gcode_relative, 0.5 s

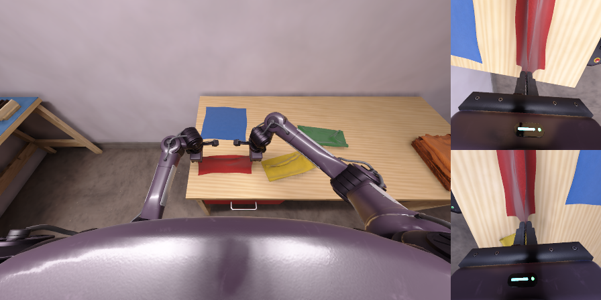R 502 -134 928, 17 0 -99, 99 2 17, 2. L 497 127 928, 17 0 -99, -99 -1 -17, 2. Base. Head 0 58. Camera 125 -1 1593, 53 0 -85, 0 -100 0

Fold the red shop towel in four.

T1 G91 G1 X2.0 Y0.5 Z40.3 A-0.3 B-4.9 C0.0 S2.1
T2 G91 G1 X2.7 Y0.3 Z41.3 A0.0 B-4.6 C0.0 S1.1
